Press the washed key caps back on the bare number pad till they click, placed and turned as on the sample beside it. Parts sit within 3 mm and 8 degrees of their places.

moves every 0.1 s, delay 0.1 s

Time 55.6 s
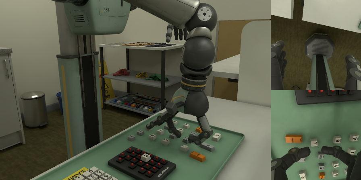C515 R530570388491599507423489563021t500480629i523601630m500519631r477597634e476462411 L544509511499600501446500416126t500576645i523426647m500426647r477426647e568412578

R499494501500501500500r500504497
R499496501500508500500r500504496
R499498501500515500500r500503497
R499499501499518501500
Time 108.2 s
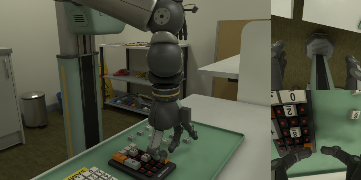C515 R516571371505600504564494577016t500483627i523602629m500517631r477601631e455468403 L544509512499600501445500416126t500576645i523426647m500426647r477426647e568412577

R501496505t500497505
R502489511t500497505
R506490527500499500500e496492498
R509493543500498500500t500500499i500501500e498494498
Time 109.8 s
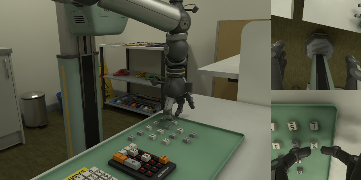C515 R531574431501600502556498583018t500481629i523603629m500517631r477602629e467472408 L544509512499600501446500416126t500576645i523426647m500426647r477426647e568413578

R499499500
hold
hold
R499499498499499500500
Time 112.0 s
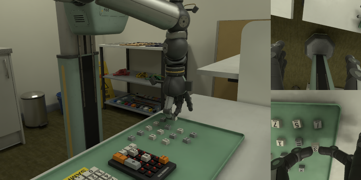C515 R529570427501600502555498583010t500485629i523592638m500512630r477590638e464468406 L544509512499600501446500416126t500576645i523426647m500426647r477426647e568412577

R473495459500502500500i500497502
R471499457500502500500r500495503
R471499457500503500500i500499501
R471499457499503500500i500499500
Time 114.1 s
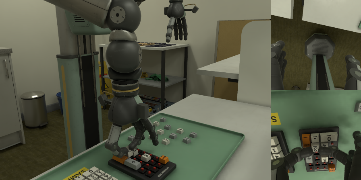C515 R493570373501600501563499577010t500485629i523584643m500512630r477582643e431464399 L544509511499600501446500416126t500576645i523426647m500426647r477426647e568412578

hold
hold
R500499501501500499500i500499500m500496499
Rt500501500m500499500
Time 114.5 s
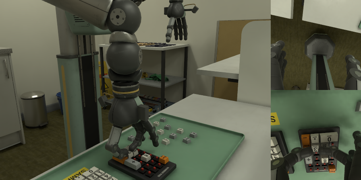C515 R493570373502600501563498577010t500485629i523583643m500512630r477582643e432465399 L544509511499600501446500416126t500576645i523426647m500426647r477426647e568412578

Rt500499500i500501500m500501500
R499497502t500497500i500507496m500504500r500507496
R499494502502500498500t500495500i500512492m500506500r500513492
R500493502503500497500i500512492r500513491
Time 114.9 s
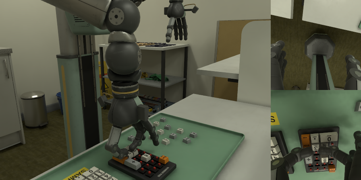C515 R493570373502600502563497577012t500484629i523587641m500513630r477585642e431465399 L544509511499600501446500416126t500576645i523426647m500426647r477426647e568412578

R504495507502500498500t500498500i500512491r500512491
R508498513i500509493r500509493
R507501510r500507495
R503503505
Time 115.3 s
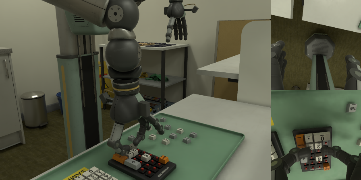C515 R495569376505600505563493577018t500481629i523600631m500517630r477600631e430464399 L544509511499600501446500416126t500576645i523426647m500426647r477426647e568412578

R500504501
R499505501i500501499
R499505501
R499506502
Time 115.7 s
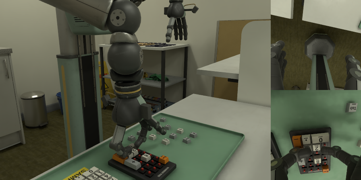C515 R496571377505600505563493577017t500482628i523602630m500517630r477602629e431465399 L544509511499600501446500416126t500576645i523426647m500426647r477426647e568412577

R500506502t500499502
R500505502501500500500t500498503
Rt500498504
hold
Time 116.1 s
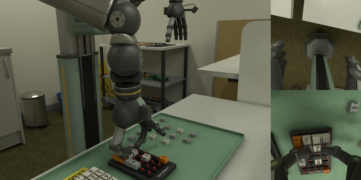C515 R496571376505600505563493577017t500483626i523602629m500517630r477602630e432466399 L544509512499600501446500416126t500576645i523426647m500426647r477426647e568412577

R500503503t500497505
R501496505
R502490509t500497505
R508490522500499500500
R514493537499498500500t500501499e508498499
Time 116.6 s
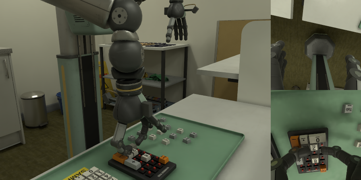C515 R497569381505600505563493578020t500480631i523602629m500517630r477602630e431465399 L544509511499600501446500416126t500576645i523426647m500426647r477426647e568412578

R518497546499497501500e515499500
R520499548499497501500t500502498e519501501
R521499547499497500500e519503502
R520499548500497500500e522504503
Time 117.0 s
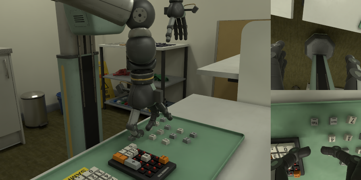C515 R506568400503600503559495580018t500481630i523602629m500517630r477602630e437465399 L544509512499600501446500416126t500576645i523426647m500426647r477426647e568412578

R519499550500497501500e528505504
R519499548499497501500e531504505
R519499548499497500500e530504506
R519499548500497500500e532504508
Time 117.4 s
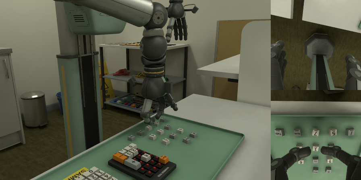C515 R515568421502600502556497583018t500481629i523602629m500517630r477602630e449466401 L544509511499600501446500416126t500576645i523426647m500426647r477426647e568412577

R518503545500497501500
R516507539
R510512526499499500500
R504516513
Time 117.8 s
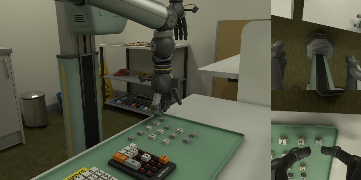C515 R522570436501600502553498585018t500481629i523602629m500517630r477602630e459469404 L544509512499600501446500416126t500576645i523426647m500426647r477426647e568412577

R501511504
hold
hold
hold
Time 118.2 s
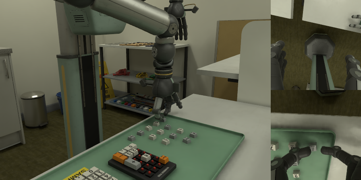C515 R522574438501600501553498585018t500481629i523602629m500517630r477602630e463472406 L544509511499600501446500416126t500576645i523426647m500426647r477426647e568412577

R499499498501499500500
R498499495
R498499496
hold
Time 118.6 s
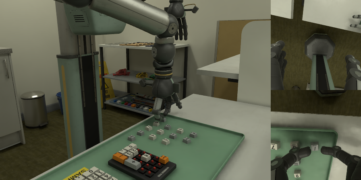C515 R522574436501600502552497585018t500481629i523602629m500517630r477602630e461472405 L544509512499600501446500416126t500576645i523426647m500426647r477426647e568412577

hold
hold
R500501501t500503499m500497500
R500503501499499500500t500505499m500496500
R499503501m500496501
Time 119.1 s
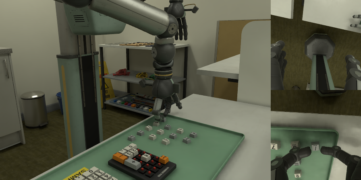C515 R522575436501600502552498585014t500483629i523602629m500515630r477602630e462472405 L544509512499600501446500416126t500576645i523426647m500426647r477426647e568412577

Rt500504500m500496500
Rt500500499i500499501m500498499
Rt500502498i500494505m500495497r500497503
Rr500494505
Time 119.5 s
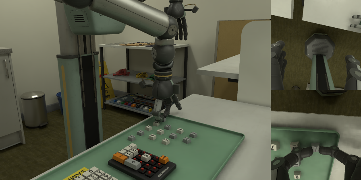C515 R522576436501600502552498586010t500485629i523602630m500513630r477602630e462472406 L544509512499600501446500416126t500576645i523426647m500426647r477426647e568412577

R500498500i500494505r500493506
R500490500i500494505r500494505
R499482498t500503499i500493505r500494505
R496479485500501500500i500493505r500496503
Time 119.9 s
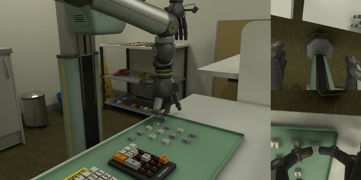C515 R522573436501600502552498586010t500485628i523595636m500513630r477595636e462471405 L544509511499600501446500416126t500576645i523426647m500426647r477426647e568412577

R492481470500502500500i500494504
R490488458500503500500i500495503r500499501e480488492
R489496451500503500500
R489499448500503500500
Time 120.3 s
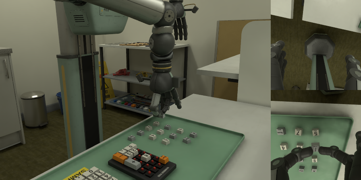C515 R518567419501600502555498584010t500485629i523587641m500513630r477592638e452466401 L544509512499600501446500416126t500576645i523426647m500426647r477426647e568412577

R489500449500503500500i500497501
R489499449500503499500
R489498450500503499500i500497502
R488498450500503500500
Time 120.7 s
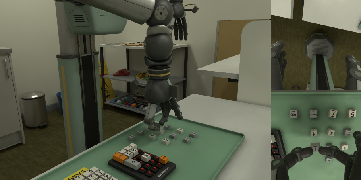C515 R513567396502600503559496581010t500485629i523584642m500513630r477591639e445465400 L544509511499600501446500416126t500576645i523426647m500426647r477426647e568412577

R489499449500503500500e502497500
R490500453499503500500e505498501
R491499456499503500500e508500502
R492500466500502500500t500503498i500501499m500495499e511501502
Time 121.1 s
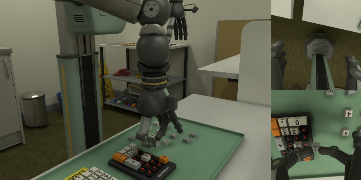C515 R509567377502600503562496578010t500485629i523583643m500513630r477591639e445464400 L544509511499600501446500416126t500576645i523426647m500426647r477426647e568412577

R494501476
R497501489499501500500
Rt500504498i500499500
hold
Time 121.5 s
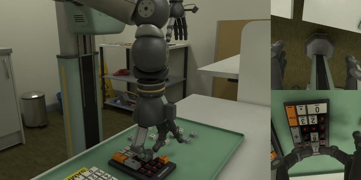C515 R507568368502600503563496577010t500485629i523583643m500513631r477591639e447465400 L544509511499600501446500416126t500576645i523426647m500426647r477426647e568412578

hold
R500501501500502500500
R500503500500503500500
R499504501m500494496
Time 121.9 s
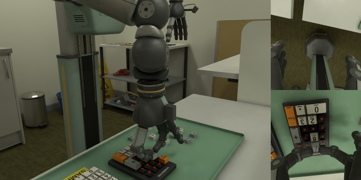C515 R507569368502600503565496576009t500486629i523582643m500513632r477591639e448465401 L544509511499600501446500416126t500576645i523426647m500426647r477426647e568412578

R500504501
R500503501
R499501502
R499500502
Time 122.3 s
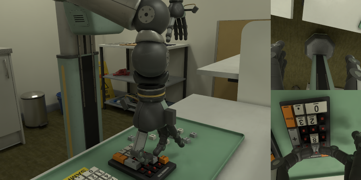C515 R507571368502600503565496576009t500486629i523582643m500513631r477591639e448466401 L544509511499600501446500416126t500576645i523426647m500426647r477426647e568412578

hold
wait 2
Rt500502499m500497498
R499499501501501499500t500500499m500499500
R499498501t500499500m500501500
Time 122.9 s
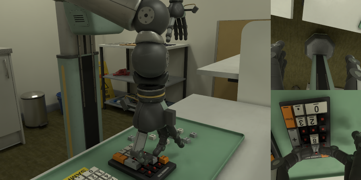C515 R507571368503600503566496575010t500486629i523582643m500513631r477591639e448466401 L544509511499600501446500416126t500576645i523426647m500426647r477426647e568412578

R500497502
R500494502501498499500t500498500i500501499m500502500
R500491502501497498500t500496500i500511494m500504500r500506495
R504493507501498499500i500513492r500505496
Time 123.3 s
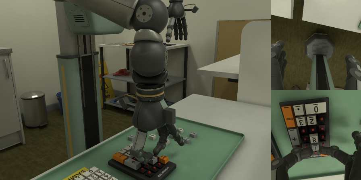C515 R507569368505600505564493576013t500484629i523584642m500515631r477592638e447466400 L544509511499600501446500416126t500576645i523426647m500426647r477426647e568412578

R508498512i500512492
R508501510500499500500i500511492r500510492
R503503505
R500504502i500506495
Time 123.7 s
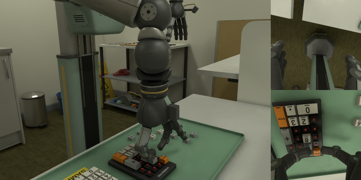C515 R510569371504600505563493577018t500482628i523600632m500517631r477598633e448466401 L544509511499600501446500416126t500576645i523426647m500426647r477426647e568412578

R499505501
R499505501r500502498
R499506502
Rt500499503
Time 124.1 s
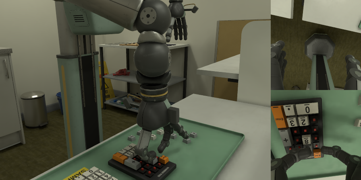C515 R510571371505600505563493577017t500482627i523602629m500517631r477602630e448467401 L543509512500600501446500416126t500576645i523426647m500426647r477426647e568412577

Rr500502498
Rt500498504
R500504503
R500503503t500497505
R501496505
R504490510t500497505
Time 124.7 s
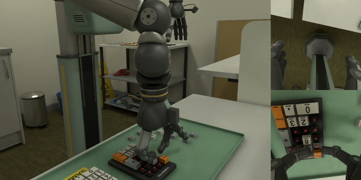C515 R510570371504600505563493577018t500481629i523602629m500517631r477601631e448467401 L544509511499600501446500416126t500576645i523426647m500426647r477426647e568412577

R511491525500499500500
R519494539499498500500t500501499
R523496547499497501500t500502498
R524498549499497501500
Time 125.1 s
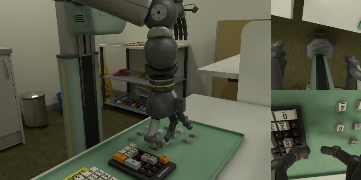C515 R516568383504600504562494579020t500480631i523602629m500517631r477601631e449466401 L544509511499600501446500416126t500576645i523426647m500426647r477426647e568412578

R525499549499497501500t500501498e522500507
R525500548499497501500e527500508
R524502546499498501500e528503510
R520505541499498501500
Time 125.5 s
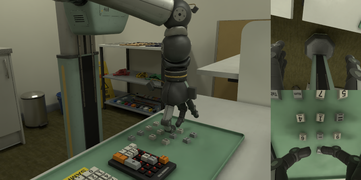C515 R527569403502600503558497581018t500481629i523602629m500517631r477601631e457466403 L544510511499600501446500416126t500576645i523426647m500426647r477426647e568412577

R513511528
R505517515500499500500
R502511505
hold
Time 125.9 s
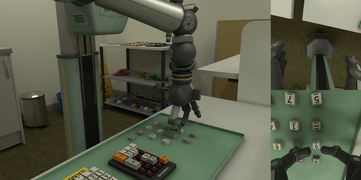C515 R532574414501600502557498582018t500481629i523602629m500517631r477601631e465470406 L544509512499600501446500416126t500576645i523426647m500426647r477426647e568412578

hold
R499499501
Rt500501500m500498499r500502498
R499502501500499500500t500504500m500494499
R499503501500498500500
